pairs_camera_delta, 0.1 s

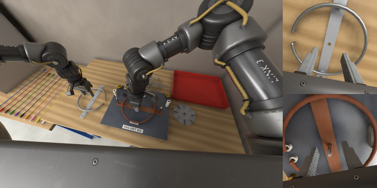R -16 65 536, 0 58 82, -24 79 -56, 48. L -349 3 620, 0 57 82, -97 -19 14, 48. Base. Head 3 55. Camera 582, 0 -57 -82

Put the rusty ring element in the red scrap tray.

R: position x=+1 y=+10 z=+15 rotation rx=+0.1 ry=+0.0 rz=+0.0 | L: position x=+0 y=+0 z=+0
